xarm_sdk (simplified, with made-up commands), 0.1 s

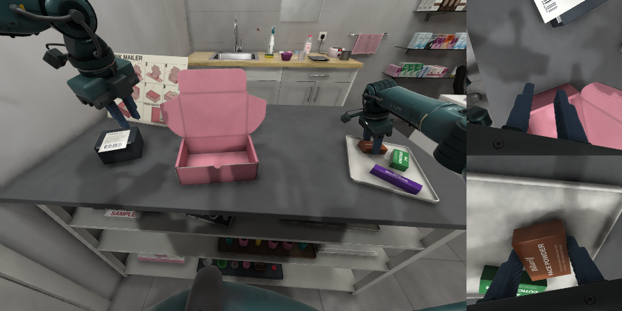R 559 -578 25, -7 -33 -94, 98 -22 0, 52. L 527 197 200, 25 0 -97, 84 -50 22, 26. Camera 115 -11 393, 77 -10 -63, -12 -99 0
right.set_servo_cartesian([559.1, -578.0, 24.9, -179.9, 19.5, 77.3])
right.set_gripper_position(399)
left.set_servo_cartesian([526.8, 196.5, 199.7, 167.2, -7.2, 60.9])
left.set_gripper_position(202)

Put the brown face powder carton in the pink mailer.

right.set_servo_cartesian([559.5, -570.7, 83.8, -180.3, 19.5, 77.9])
right.set_gripper_position(372)
left.set_servo_cartesian([526.6, 196.6, 199.8, 167.2, -7.2, 60.9])
